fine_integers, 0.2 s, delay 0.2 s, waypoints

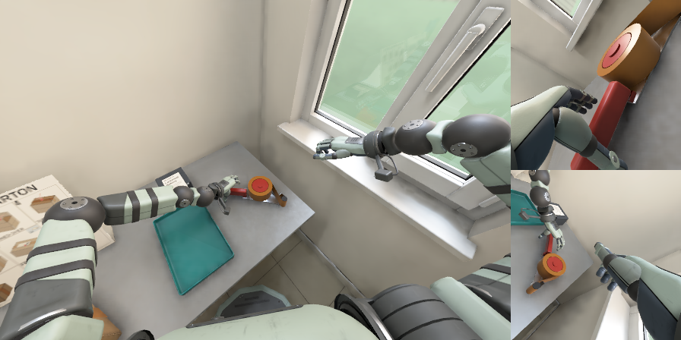R 436 -276 299, 12 11 -99, 75 64 17, 0, tips 54 80 67, 19 68 88, 4 70 93, -12 66 89. L 562 29 33, 24 -12 -96, -75 61 -27, 81, tips 9 16 100, 17 -84 105, 4 -85 105, -11 -85 102. Base. Head -8 50. Camera 131 -12 673, 64 -9 -76, -14 -99 0
43624,-27626,29927,12853,27838,2346,0,5399,7998,6663,1949,6772,8835,375,7043,9307,-1166,6596,8863,56170,2898,3253,-12795,26652,-3265,8060,853,1637,10025,1726,-8446,10513,364,-8491,10474,-1075,-8494,10208,0,0,0,-1409,8669

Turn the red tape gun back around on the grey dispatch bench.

43556,-27654,29971,12818,27849,2329,0,5402,8000,6655,1951,6760,8831,454,7061,9301,-1165,6608,8867,56089,3104,14114,-12788,26643,-3294,8060,1269,1005,10350,1728,-8867,10404,365,-8888,10565,-1073,-8985,10193,3,-58,-9,-1405,8666
